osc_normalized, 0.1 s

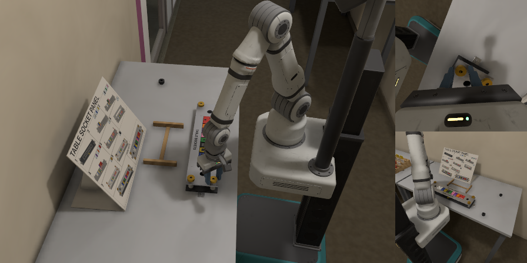R 293 257 62, 0 0 -100, 76 65 0, 34. Base. Camera 179 1176 1145, 14 -72 -68, -98 -20 1

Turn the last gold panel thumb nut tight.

[-0.003, 0.000, -0.001, -0.003, 0.007, 0.355, 0.37, 0.000, 0.000, 0.000]
